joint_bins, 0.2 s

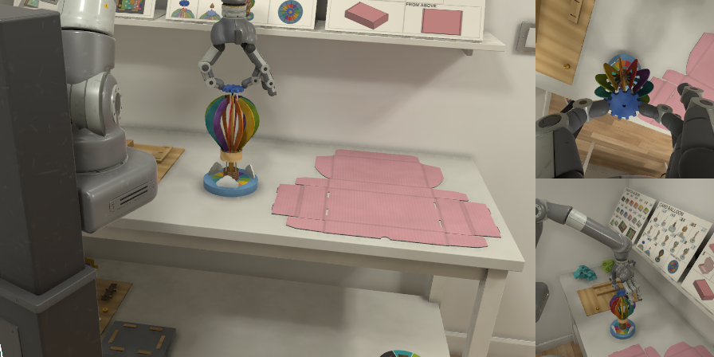R joints -31 22 -34 100 -6 71 18, 588 32 279, 1 -1 -100, 70 -71 1, 45, tips 0 -36 159, 30 95 176, 0 32 160, -30 95 176. Torso joints 780. Base. Camera -609 -752 666, 80 45 -41, 51 -86 5

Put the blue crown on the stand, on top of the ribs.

128 128 128 128 129 127 128 50 128 128 128 128 128 128 128 128 128 128 128 128 128 128 128 128
